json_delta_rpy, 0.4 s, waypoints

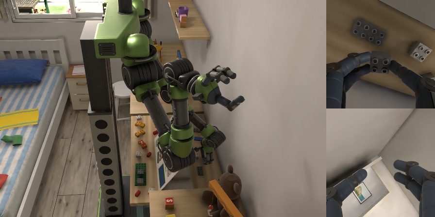R 309 -686 915, 33 -78 53, -49 34 80, 44, tips 0 -31 146, 12 29 146, -12 29 146. L 448 -140 59, 1 0 -100, -30 95 0, 25, tips 0 21 144, 12 -22 146, -12 -22 146. Base. Camera 73 -1266 1305, 9 79 -61, 100 -9 2

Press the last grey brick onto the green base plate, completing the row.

{"right": {"position": {"x": -0.3, "y": 0.4, "z": 0.3}, "thumb": {"thumb_x": 0.0, "thumb_y": 0.9, "thumb_z": -0.5}, "index": {"index_x": 0.0, "index_y": 0.3, "index_z": 0.1}, "middle": {"middle_x": 0.0, "middle_y": 0.3, "middle_z": 0.1}}, "left": {"position": {"x": -23.7, "y": -21.6, "z": 8.3}, "rotation": {"roll": 0.1, "pitch": 0.3, "yaw": 30.6}, "grip": 0.08, "thumb": {"thumb_x": 0.0, "thumb_y": -21.1, "thumb_z": -9.0}, "index": {"index_x": 0.0, "index_y": 19.9, "index_z": -7.0}, "middle": {"middle_x": 0.0, "middle_y": 21.5, "middle_z": -8.7}}}
